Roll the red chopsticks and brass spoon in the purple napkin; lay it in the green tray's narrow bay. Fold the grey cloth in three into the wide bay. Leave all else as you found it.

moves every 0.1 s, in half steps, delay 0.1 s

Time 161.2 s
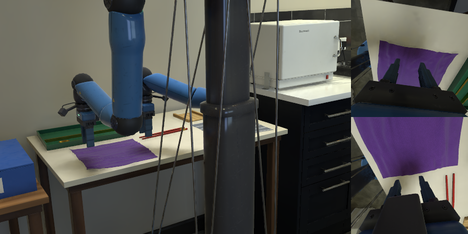C515 R469626651500600499455501589050e543587628 L416626625500600500455501589050e462587563

R500498498502500500500
hold
R501500502 L500500502500500500496
R503502513500498500500 L495500511
R508504527 L490502524502500500493
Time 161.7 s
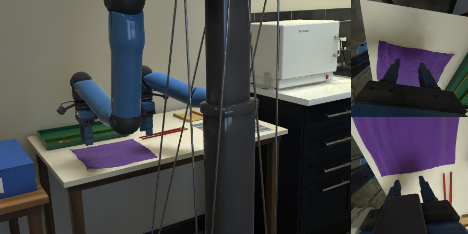C515 R470625652500600500454500589050e543587628 L415625625501600500454501589050e461587565

R515506547500498500500 L481502543
R522508568500496500500 L473504559501500502490
R526510583500494500500 L467504574503500503500
R528510592502494500500 L463504581505500503497
R529512596502494500500 L460502583505500503500
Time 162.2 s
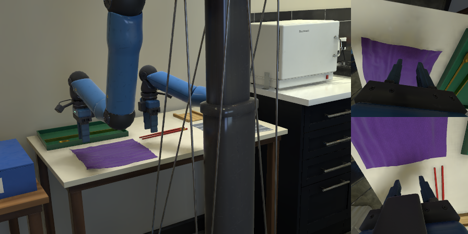C515 R474627667500600499451500587050e543587630 L409626638499600501454499589039e455585574

R529512596502494499500 L460502583505500503496
R530510594502494499500 L462504585506500501500
R530510592502494500500 L462504585506502501496
R526512583502496500500 L460506585505502503500
R520514567502496499500 L460512583507500504500
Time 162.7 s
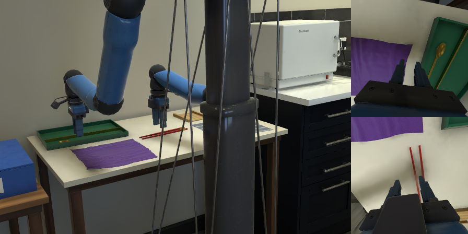C515 R482630693499600500446500584050e538586637 L398628662498600505455494589028e444576592

R513514545 L464516576507500504500
R508512527500498500500 L467516564505500503500
R503510511 L476512545505500503500
R501506502 L484510529
L492506515
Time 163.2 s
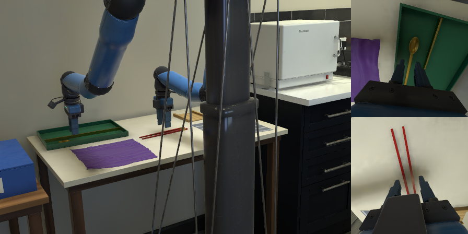C515 R486634705500600500444500583050e536585643 L389632682495599510455489589028e434561609

hold
hold
hold
hold
R500504500500500500496 L500504498500500500495
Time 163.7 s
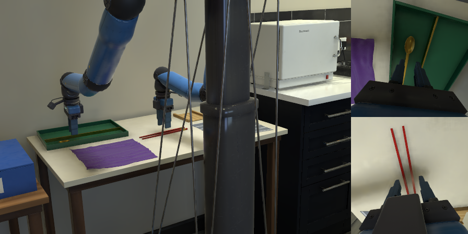C515 R486635704500600500444500583050e536585643 L388632683494599511455488589028e434561610

R500510498 L500510498
R500516498 L500518500
R500522498 L500524500
R502526499502502500500 L502528499
R503524497 L502526499502498500500
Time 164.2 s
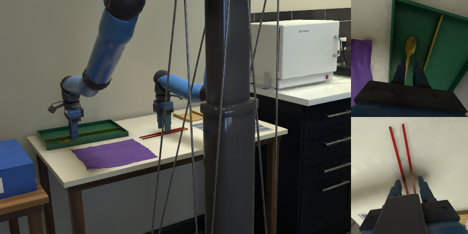C515 R486640704500600500445499583046e537585642 L388638682494599511455488589023e433559611

R501518496 L500518500
R500512498 L500512498500500500500
L500504500
hold
L500502500
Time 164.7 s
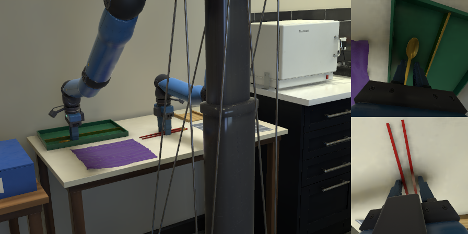C515 R486643704500600501445499584046e537585641 L388641682494599511455488588023e432559611

R500500500500500498460 L500502500500500500477
R500500500500500498460
R500500500500500500460
hold
R500500500500500500461
hold
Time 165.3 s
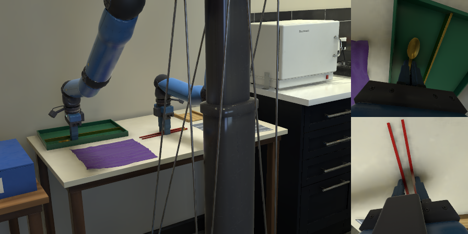C515 R486643704500600501445499584025e537585641 L388641682494599511455488588008e432558612

R500498500
hold
hold
hold
hold
R500500500
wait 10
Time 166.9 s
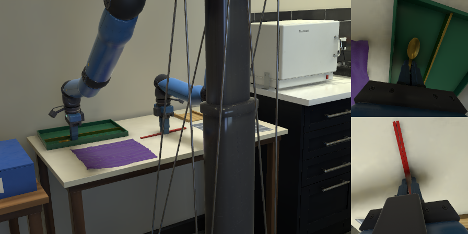C515 R486643704500600501445499584013e537585641 L388641682494599511455488588008e432558612

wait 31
R497492497 L500494500
R494482492498500500500 L500484500
R485474480498502500500 L500474500
R473470466 L500468498
R459476448498502501500 L503470495
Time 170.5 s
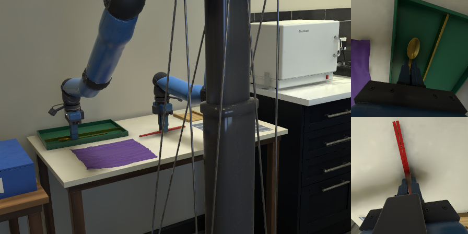C515 R483638701500600500446500584013e536585641 L388637682494599511455488588008e434561610

R446482435498504501500 L504478491498500500500
R439490425500504500500 L505484489
R434496419500506500500 L505488489499500498500
R432500417498506501500 L505490489499500498500
R431498416498506501500 L505488489498500500500
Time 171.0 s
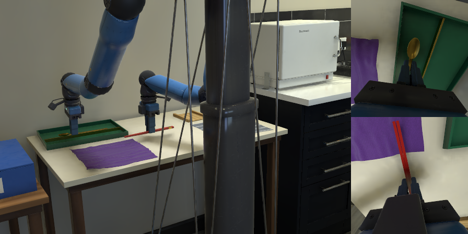C515 R470635683500600500449500586013e534585637 L389632680495599510455489588008e435563607

R432498417500506502500 L507490489498500500500
R436500420500504502500 L506490491498500500500
R441508431500504500500 L504490491498500500500
R450516446 L504492493
R464524464498502501500
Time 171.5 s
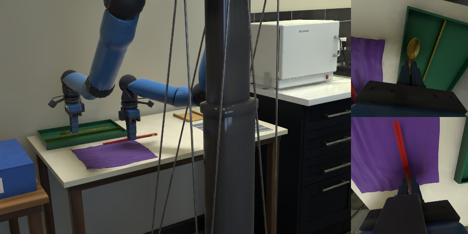C515 R452636662500600500453500588013e526584634 L391630677495600508455490589008e436566605

R474526479
R484522490
R493514496
R498506500
R500502498 L500498498
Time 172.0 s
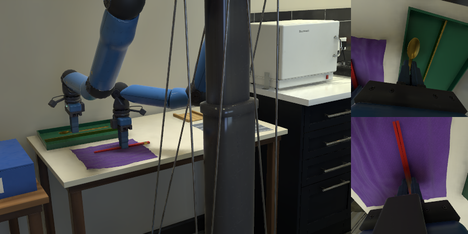C515 R445642656500600499454501589013e522583634 L391629677496600508455491589008e437566605

hold
hold
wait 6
R500498500500500500510
R500496500
hold
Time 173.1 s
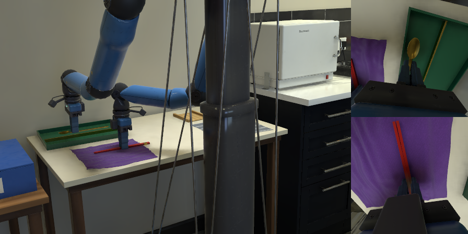C515 R445642656500600499454501589013e522583634 L391629677496600508455491589008e437566605

R500494500502500499500 L502498499
R502488500 L508498494
R505482503500500500504 L516500486499500498500
R516472508 L534500473
R531464514500500500505 L553500462
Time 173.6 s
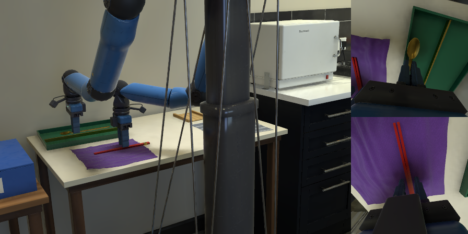C515 R446639656500600500454500589027e522583634 L394629675496600508455492589008e438568603

R550468523 L572504454498500500500
R564474531 L585506449497500497500
R569480536 L593510449497500497500
R569486536 L597512450496498499500
R561492530 L597516452
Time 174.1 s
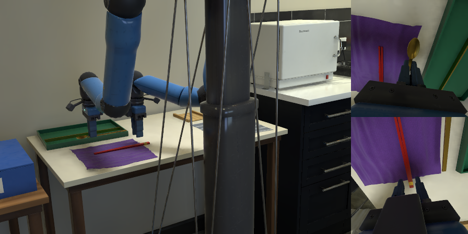C515 R462631664500600500454500589032e533586633 L416631662497600506454493589008e451579589

R547496524 L592520455499500498500
R533498517 L577522464
R518498509 L558524476
R509500504 L535520486
R503500503 L516514494
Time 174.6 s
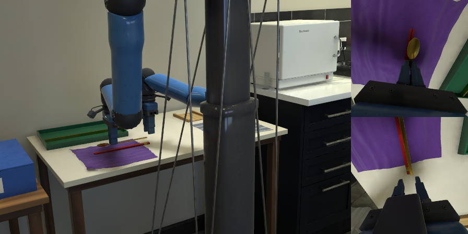C515 R472630669500600500454500589032e540587631 L437637652498600505454495589008e462586573

R501500502
L502502500
L500500500
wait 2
L500502498
L500504498
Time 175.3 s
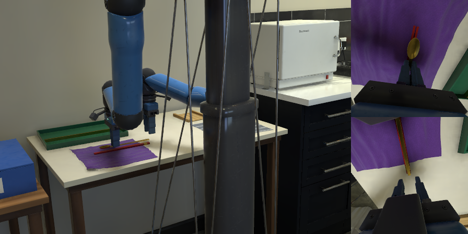C515 R472630670500600500454500589032e540587631 L438638652498600505454495589008e463586573

L500506498
L500508498
L500508498
L500504498500500502500
L500502498
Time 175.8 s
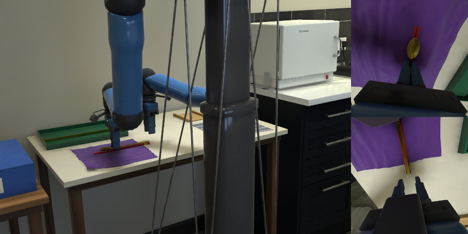C515 R472630670500600500454500589032e540587631 L438640651498600505454495589008e463586572

hold
hold
hold
hold
L500500502
hold
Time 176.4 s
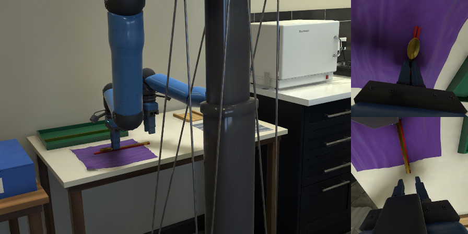C515 R472630670500600500454500589032e540587631 L438640651497600505454495589008e463586572

L500500500500500498515
hold
hold
hold
L502498500
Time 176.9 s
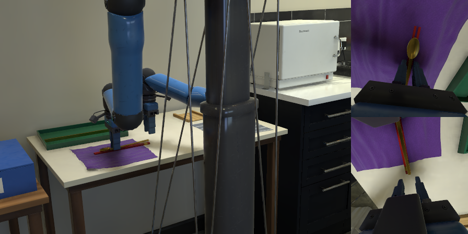C515 R472630670500600500454500589032e540587631 L438641651498600505454495589023e463586572

R494498507 L502492500498500500500
R484498513 L498482500
R472500520 L489474501498500500500
R461504525 L479470503498500500503
R451504521 L453478507496500499500
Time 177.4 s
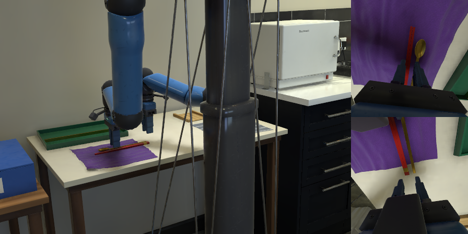C515 R468630672500600500454500589032e537586633 L437637651498600504454496589023e462585573

R445506513 L428488508496500499509
R440508507 L414494507
R438508507 L407498507499500498500
R441510506 L409502510
R446512503 L415504509498500500500
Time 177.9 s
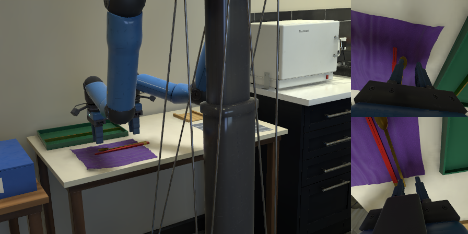C515 R451633676501600500454500589032e521581640 L415634654501600501454499589032e452581584

R460522502 L437514505
R475530502 L460524502498500501500
R489528501 L481526501
R498520500 L496520501
L502512500
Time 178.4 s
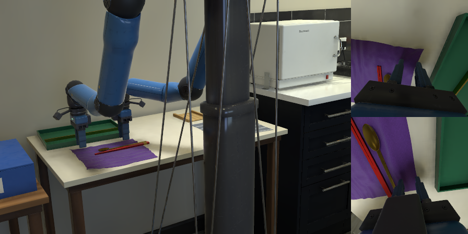C515 R443639677501600500454500589032e515579642 L402639655501600499454501589032e446578589

hold
R500500500
hold
R500498500500500500509
R504492499
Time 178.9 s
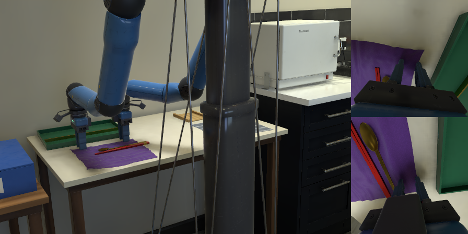C515 R443640677500600500454500589032e516579642 L402640655500600499454501589032e446578589

R513486497500500500520
R531484491
R551484486498498500517
R567490482496496499500
R573498479496494499500
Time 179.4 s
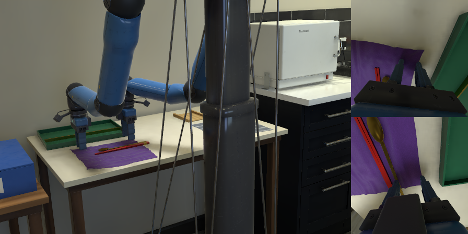C515 R450637675500600500453500588056e522582640 L402640655500600499454501589032e446578589

R565510481
R549516488499498498500
R527518492
R511514497
R504508499
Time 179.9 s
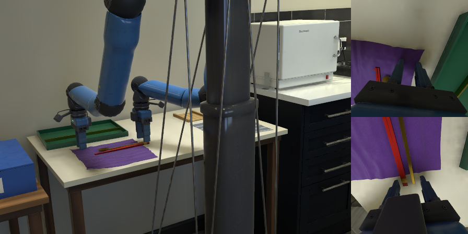C515 R465639671501600498451503587056e534586634 L402640655500600499454501589032e446578589

hold
R500500500
hold
R500500500
R500504500
R500508500500498500500
